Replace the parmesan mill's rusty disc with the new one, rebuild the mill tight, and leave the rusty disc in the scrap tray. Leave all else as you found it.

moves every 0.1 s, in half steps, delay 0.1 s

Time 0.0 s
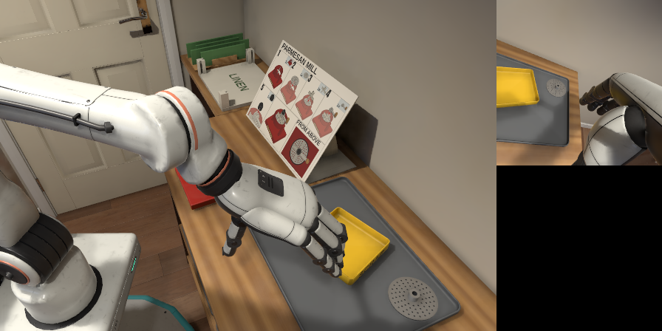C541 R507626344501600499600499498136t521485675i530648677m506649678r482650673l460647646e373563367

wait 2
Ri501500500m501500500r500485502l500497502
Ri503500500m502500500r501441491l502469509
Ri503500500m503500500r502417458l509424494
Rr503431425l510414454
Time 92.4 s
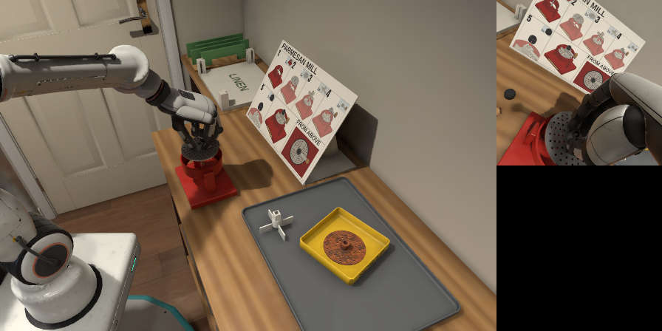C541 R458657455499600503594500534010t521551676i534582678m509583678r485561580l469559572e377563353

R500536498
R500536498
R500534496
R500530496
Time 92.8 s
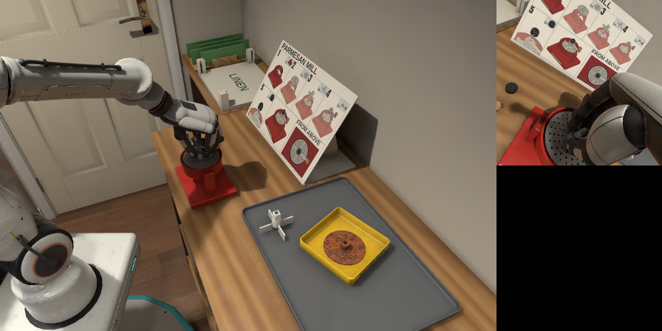C541 R458666455499600503594500534010t522551676i534582678m509583678r485561580l469559572e378562356

R500520498
R498514496
R500510496
hold
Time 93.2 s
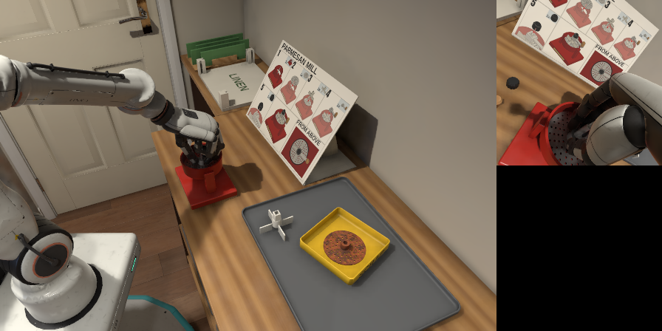C541 R458669455499600503594500534010t522551676i534582678m509583678r485561580l469559572e379562357

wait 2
Rt500506499i499496499m500497499
Rt499500500i500499500m500499500
Rt500499500i500501500m500501500
Rt500499500i500502500m500502500
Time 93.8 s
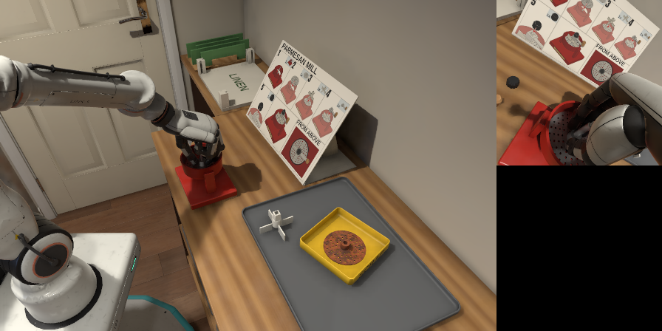C541 R458670455499600503594500534013t522549677i534583679m509583678r485561580l469559572e379562357

Rt500498500i500502500m500503500
Rt500498500i500502500m500503500
Rt500495500i500505500m500504500r500497504l501498503
Rr501496505l501497505
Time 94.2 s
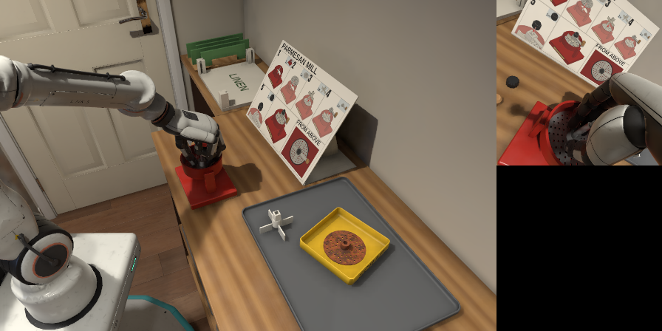C541 R458670455499600503594500534019t522546677i534586679m509587678r485560580l469559573e379562357

Rt500498500m500503500r500498509l501497508
Rr500499506
Rm500503501l500500504
Rr500500503l500500502
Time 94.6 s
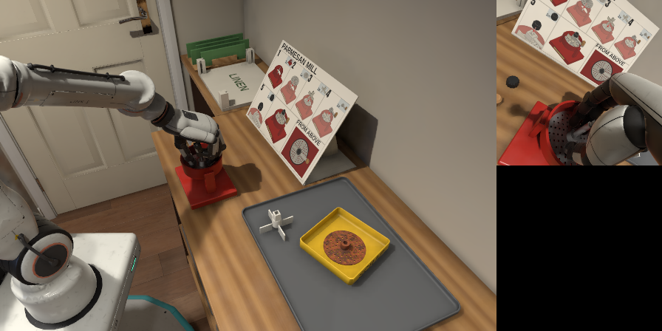C541 R458670455499600503594500534023t522544677i534590679m509588678r486557589l469556581e379562357

R500490498m500504501r500500503l501500503
R500474500r500500503
R500450500i500499499r500500503l501500502
R500430498m500499500
R500416498
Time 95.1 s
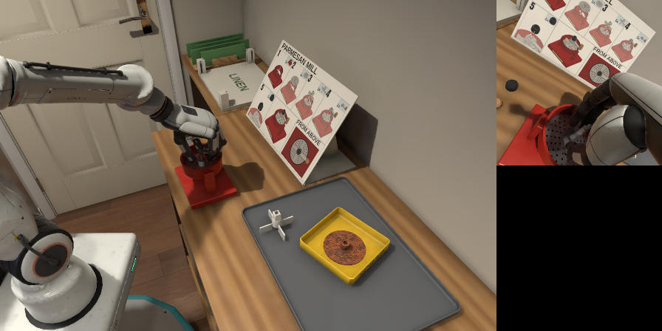C541 R458662455499600504594500534025t522544677i534589678m509591678r486557593l470556584e377563354

R502414496
R520428480500504502500
R547452455500510502500
R567478437498516502500m500499500
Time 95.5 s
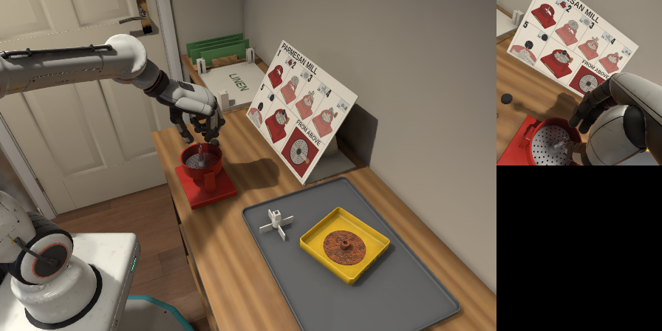C541 R461646452499600504595500532024t522544677i534589678m509590678r486557594l470556585e374564351

R578490428498518500500
R580496424496520500500
R580498426496520498500
R582500424496520498500
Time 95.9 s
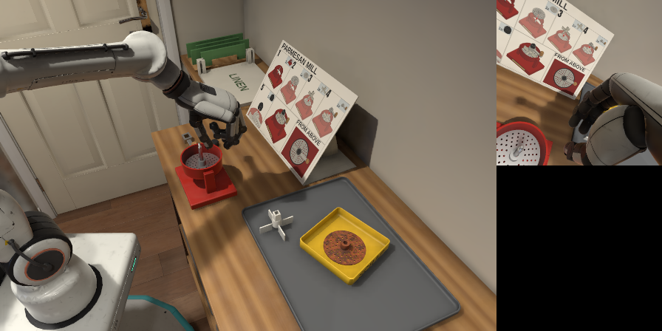C541 R478644437498600503598501519023t522544677i534589678m509589678r486557594l470556585e373563355

R580502424496520498500
R580510424496520498500
R578522428496518496500
R571540431496518496500
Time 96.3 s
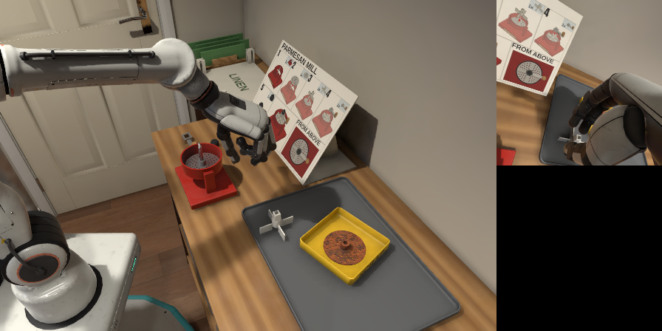C541 R496645421498600502600502505023t522544677i534589678m509589678r486557594l470556585e378562361

R562560440496516498500
R549574453496512498500
R529578469498508496500
R514570481
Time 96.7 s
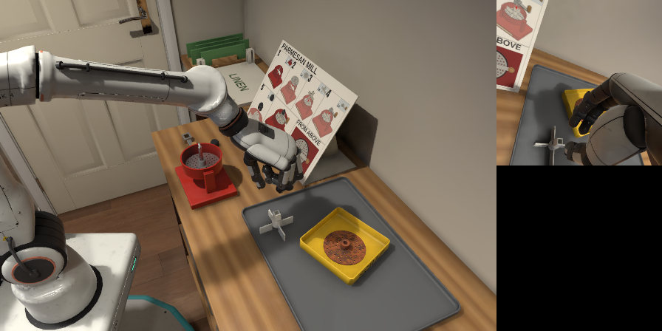C541 R508658410498600501600502495023t522544677i534589678m509589678r486557594l470556585e387562366

R505552492498502496500
R500530498
R498512500
R498502498
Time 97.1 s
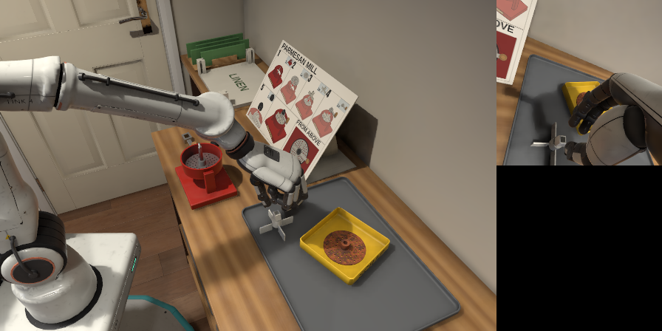C541 R510668409500600500600500494023t522544677i534589678m509589678r486557594l470556585e390562367

hold
hold
R500514498
R500530498
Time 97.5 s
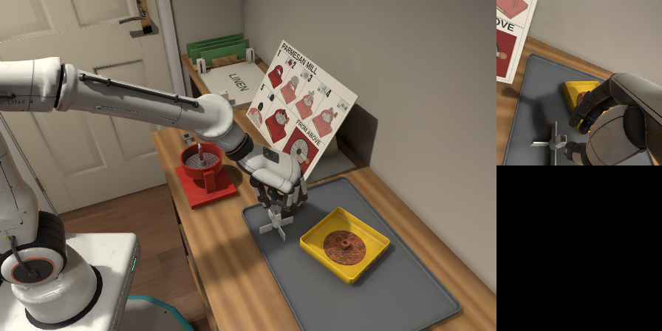C541 R510668409501600500600499494023t522544677i534589678m509589678r486557594l470556585e390562367

R500540498500502500500
R498538498
R498534498
R498524498
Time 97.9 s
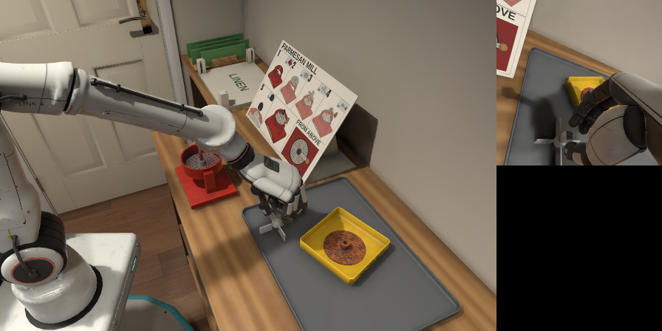C541 R510677409500600500600500493023t522544677i534589678m509589678r486557594l470556585e394563369

R498514500
hold
hold
hold
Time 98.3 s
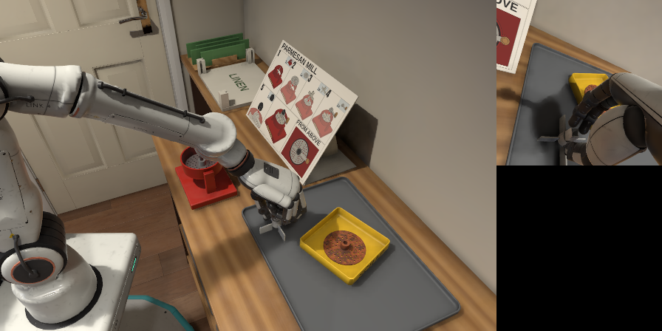C541 R510679409500600500600500493023t522544677i534589678m509589678r486557594l470556585e395563369

Rt500506500i500496501m500494500
hold
Rt500506500i500495500m500494500
Rt500506499i500493499m500494499
Rt500506500i500493500m500494500
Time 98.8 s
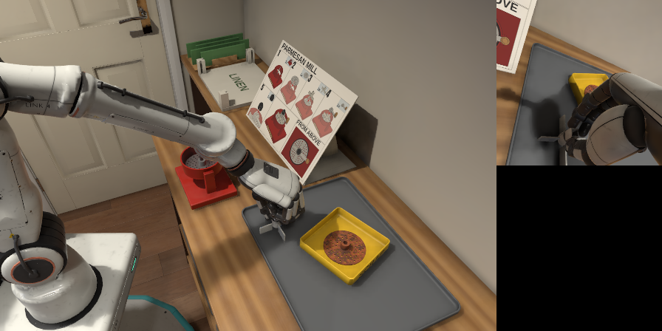C541 R510679409500600500600500493012t522550677i534584678m509582678r486557594l470556585e395563369

Rt500501500i499499500m500495500
Rm500495500
Rt500505498i499495498m500499499
Rt501510497i499492498m500498498r500500498l500500498
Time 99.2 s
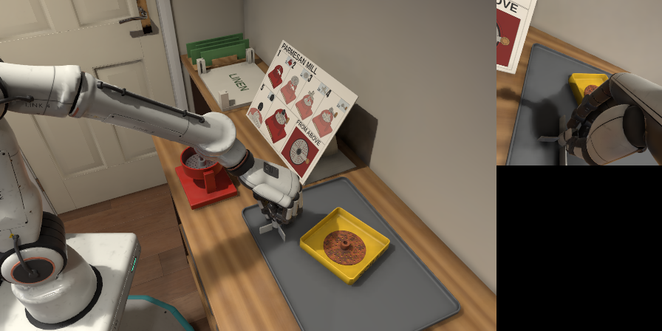C541 R510679409500600500600500493007t521551677i534583679m509575678r486557594l470556585e395563369

Rt501513496i499490498m500498498r500500496l501500496
R498488498t502513496i498490497m500497498r500500496
R498472498m500498499r500500496l501501496
R500448498r500500496l501501496
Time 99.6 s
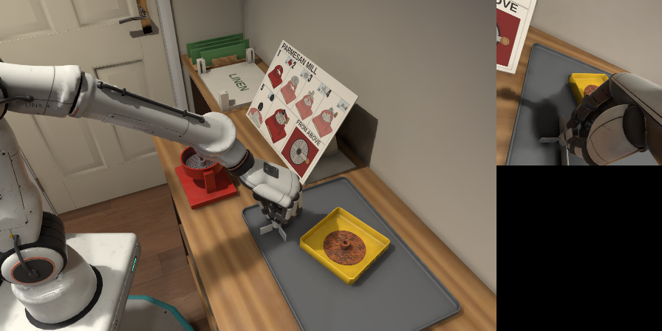C541 R510678409500600500600500493003t520553676i535582679m509574676r486557590l470556581e394563369

R500424500500498500500r500501496
R500404500500496500500i498490497r500501496l500501497
R498394500500494502500r500501496l500501497
R491388507
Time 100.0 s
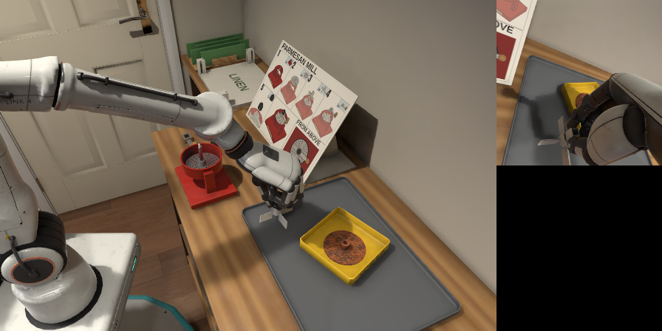C541 R510661409501600500600499495003t520553676i535582679m509573676r486558585l470557577e386562365

R478394518500496502500r500501496l500501497
R460410534500494502500
R442430552
R427454565500496502500t504511497i497489496r499502499l500501499
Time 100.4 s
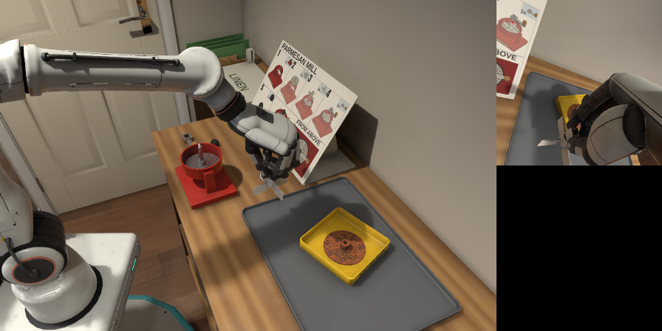C541 R504640414501600500600499498003t520554676i535582679m509573676r486559581l469559573e378562361

R420472570500496502500
R418484572500496502500
R418496574
R416502574502496502500
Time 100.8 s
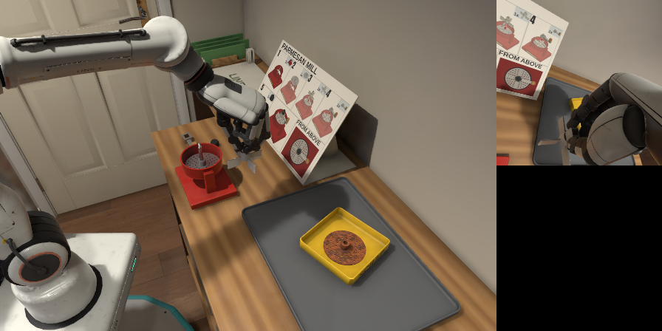C541 R487635429501600499600499500003t520553676i535582679m509573676r486560580l469560572e375563356

R416502574
R416500572
R418502572500496504500
R429512561
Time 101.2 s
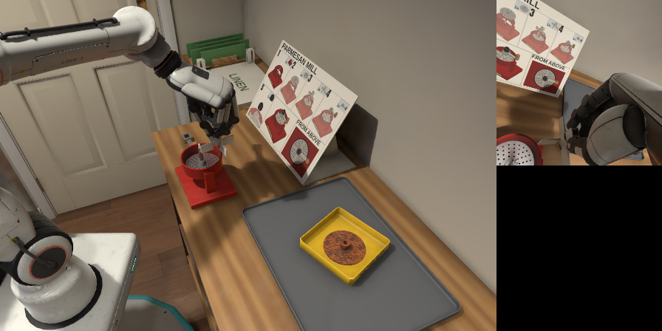C541 R468635445502600500600498502003t520553676i535582679m509573676r486560580l469560572e377563354

R449526545
R469534527
R487534511
R498526500
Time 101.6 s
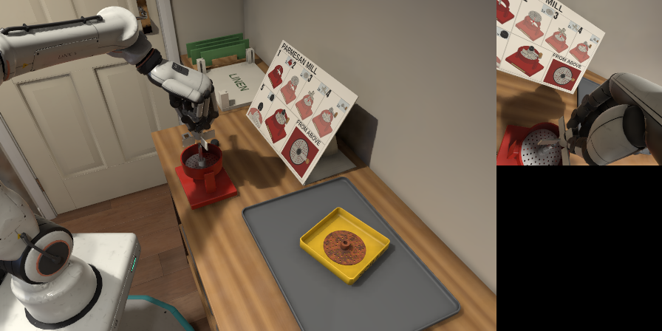C541 R459640454501600499600499503003t520553676i535582679m509573676r486560580l469560572e380562356

R500512498t505511497r500501499
hold
hold
hold
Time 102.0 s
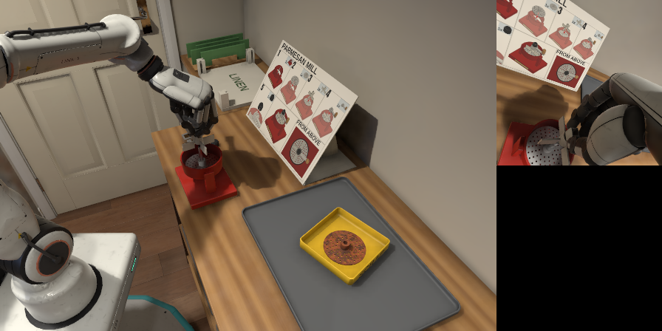C541 R459643454500600499600500503003t521553676i535582679m509573676r486561579l469560572e380562356

R498500498502502498500
R498502498507506495500
R496502498507508493500
R496502496507508493500
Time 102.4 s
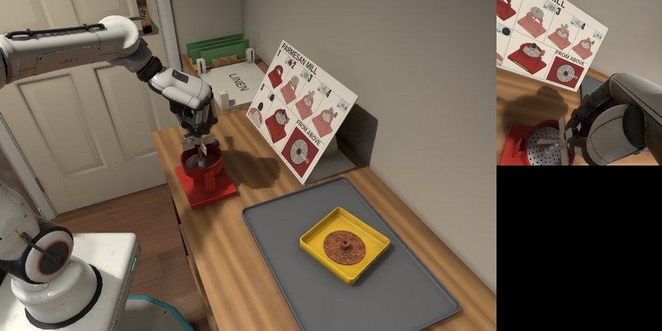C541 R458644454502600502600498500003t521553676i535582679m509573676r486561579l469560572e379562355

R498504496504506496500
R498508498
R500510498
R500510498
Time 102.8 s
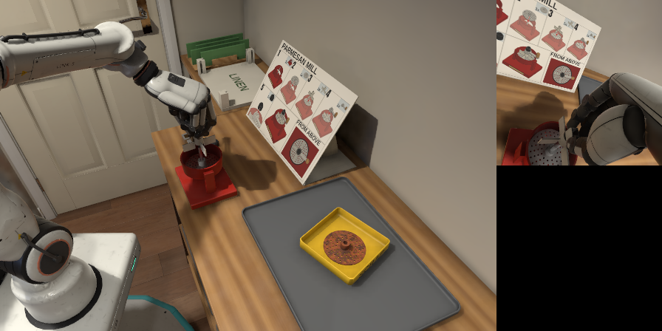C541 R458645454505600505600495497003t521553676i535582679m509573676r486561579l469560572e379563355

R500510498
R500510498
R500510498
R500508498
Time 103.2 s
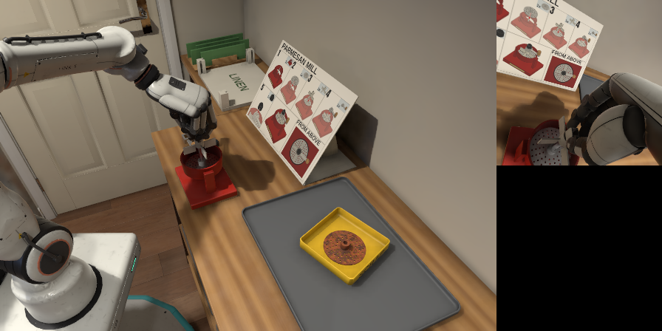C541 R458647454505600504600495497003t521553676i535582679m509573676r486561579l469560572e380562355

R498508498
R498508496
R500506498
R500502498
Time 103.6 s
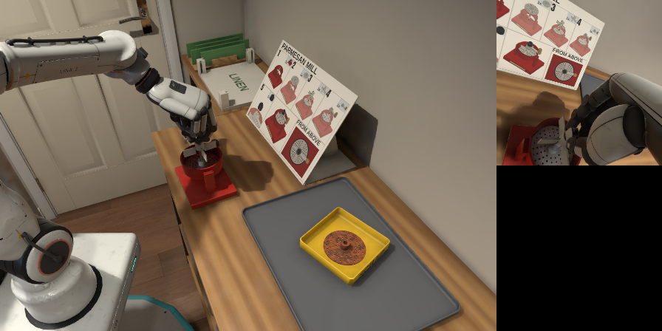C541 R458650454505600504600495497003t521553676i535582679m509573676r486561579l469560572e380562356

hold
hold
hold
R500510498
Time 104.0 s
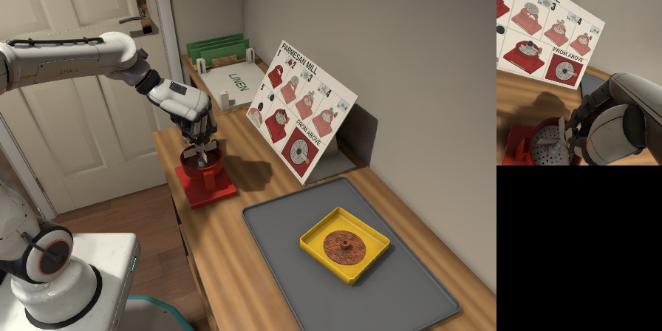C541 R458650454505600505600495497003t521553676i535582679m509573676r486561579l469560572e380562356

R500524498
R500532498500502498500
R500532498
R500526498
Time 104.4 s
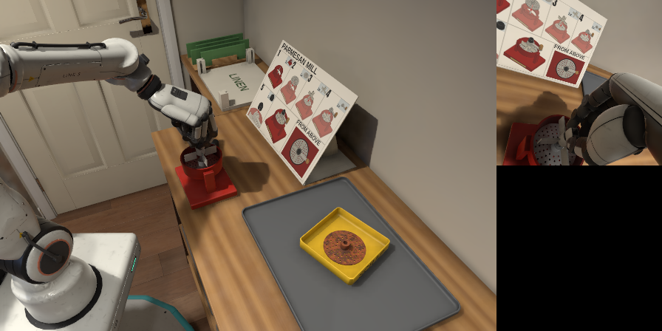C541 R458655454505600505600495496003t521553676i534582679m509573676r486561579l469560572e381562358

R500518496
R500512498
R500508498
R500504498
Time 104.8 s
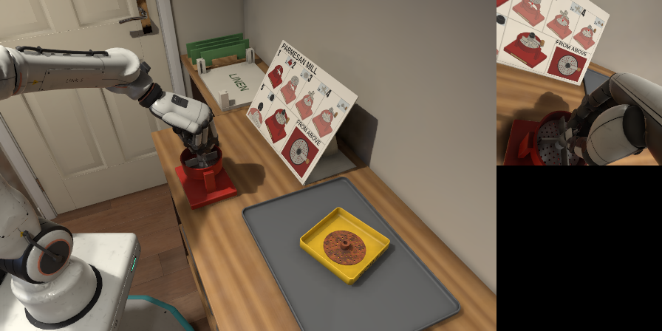C541 R458659454506600505600495496003t521553677i534582679m509573676r486561579l469560572e381562359

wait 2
Rt502506499i499494498
Rt500499500i500499500
Ri500501500m500501500
R500502498t500498500i500502500m500502500
Ri499502500m500503500
Rt501498500i500503500m500504500
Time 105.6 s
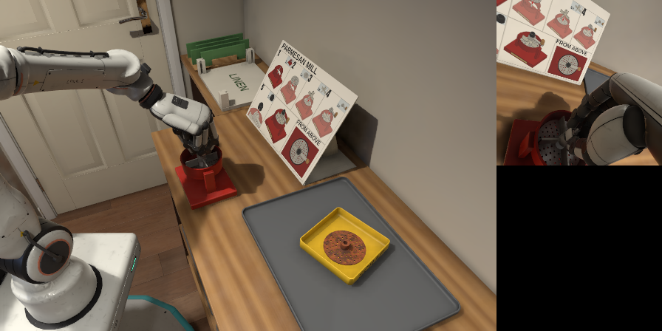C541 R458660454506600505600495496007t520550677i535584679m509574675r486561579l469560572e381562359

Rt501492499i499507499m500512501r500498505l501497503
Rt501487500i500511499m500517502l500498504
Rt500490500i499508499m500515502r500496506l501497508
Rr500498507l500499505
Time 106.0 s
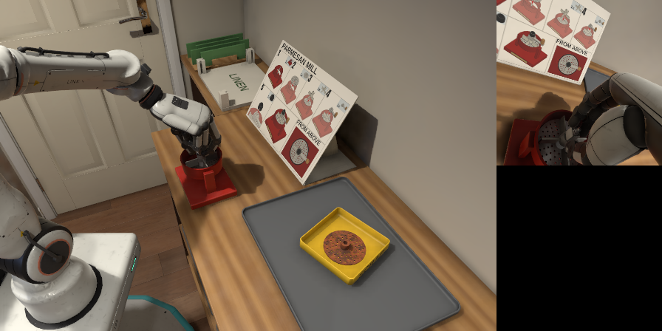C541 R458660454506600505600495496029t521541677i534593678m509589677r486559584l469557576e381562359

Rr500499506
Rm500501500r500501505l501500502
R500490498r500500503l501500502
R500472498r500500503l501500502
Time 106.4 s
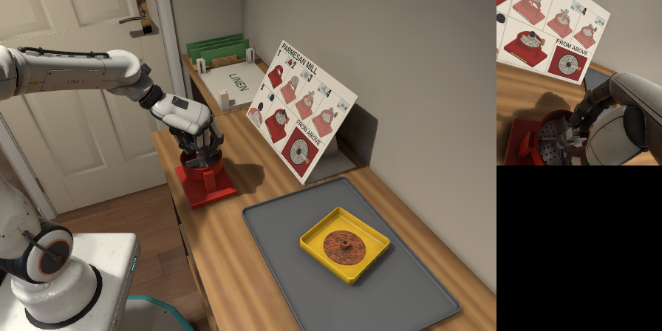C541 R458660454506600505600495496035t521538677i533595678m509594678r486557591l469556581e381562358

R500450498502498500500l500500503
R498432502
R492434523502492502500
R480456560504484504500
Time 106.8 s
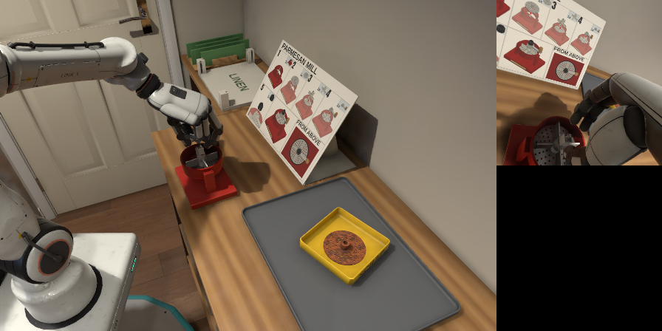C541 R458648455506600506600495498035t521538677i533595678m509594678r486557594l469556584e380562355

R473480584504476504500
R470494593506472505500
R468498599508470505500
R466500599510470505500
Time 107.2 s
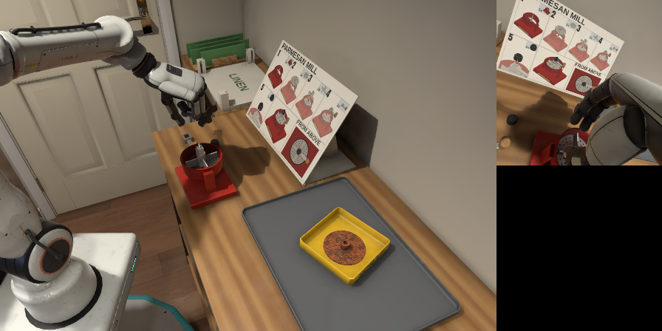C541 R451644473501600509599498515035t521538677i533595678m509594678r486557594l469556584e384562364

R468506597510470505500
R468516597510472505500
R471534589510474503500
R474552580510476503500
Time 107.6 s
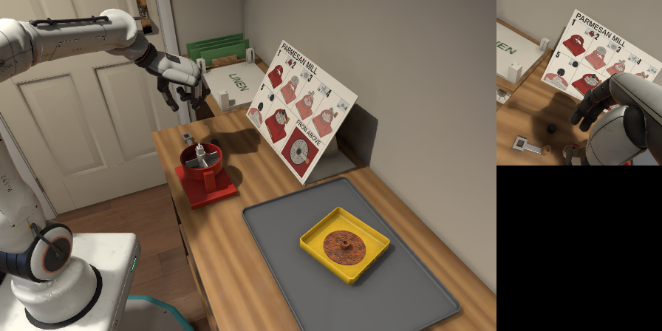C541 R444647495496599512593500536035t521538677i533595678m509594678r486557594l469556584e387563375

R477572566510480503500
R483588549508486503500
R489594531506490503500
R494586516
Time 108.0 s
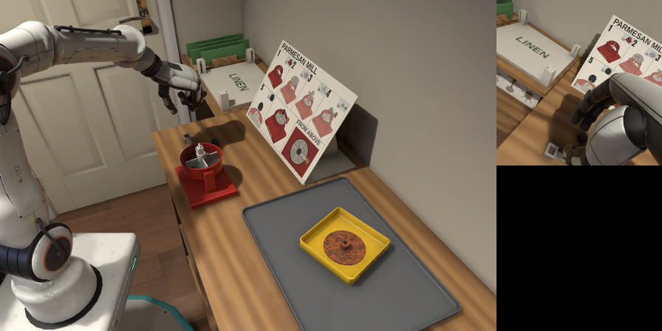C541 R439665509491599515587500549035t521538677i533595678m509594678r486557594l469556584e390565386

R498570504504498500500
R498550500
R500530496
hold
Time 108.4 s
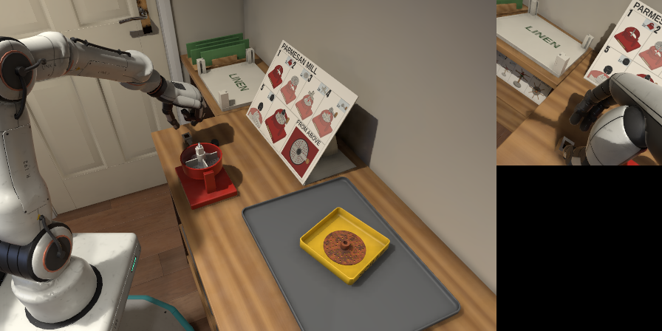C541 R438677510491598516587500550035t521538677i533595678m509594678r486557594l469556584e392566391

R500502498
hold
hold
R500514498
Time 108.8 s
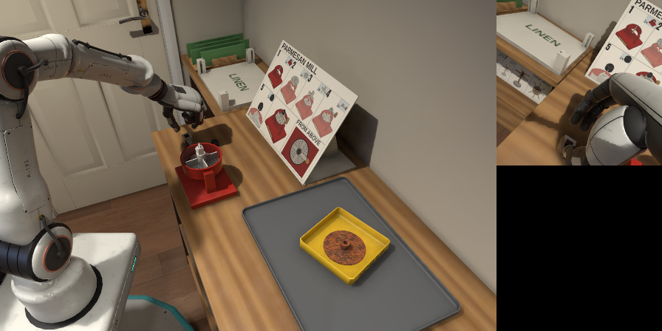C541 R438678510491598516587500550035t521538677i533595678m509594678r486557594l469556584e392566391

R500530498
R498540498
R498536498
R500532496
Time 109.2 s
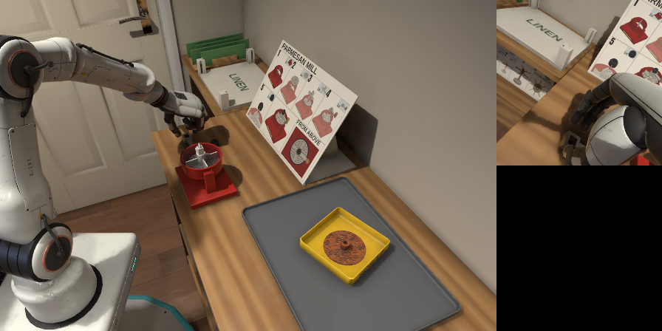C541 R438685510491598516587500550035t521538677i533595678m509594678r486557594l469556584e393568395

R500524498
R500514498
hold
hold
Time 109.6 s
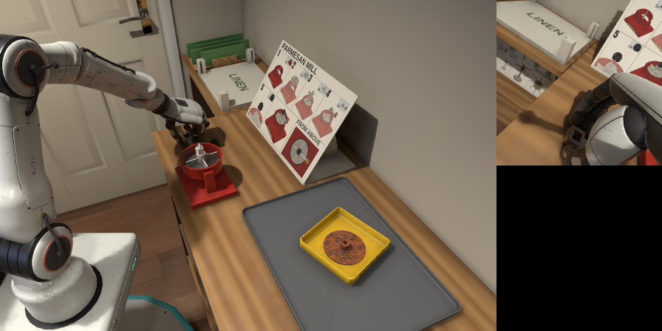C541 R438689510491598516587500550035t521538677i533595678m509594678r486557594l469556584e394568397

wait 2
Rt500505500i500495500m500496500
hold
Rt500505500i500495500m500496500
Rt500504500i500495500m500495500
